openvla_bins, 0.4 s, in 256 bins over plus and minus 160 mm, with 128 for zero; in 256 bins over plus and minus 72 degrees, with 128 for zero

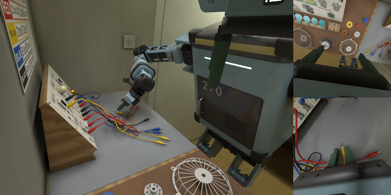R -139 55 838, -64 59 49, 33 -36 87, 22. L 142 -5 211, -7 91 41, -48 -39 78, 110. Base. Camera 441, 7 -91 -41

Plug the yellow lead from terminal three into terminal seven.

127 145 136 128 128 128 52 128 128 128 128 128 128 255 128 128 128
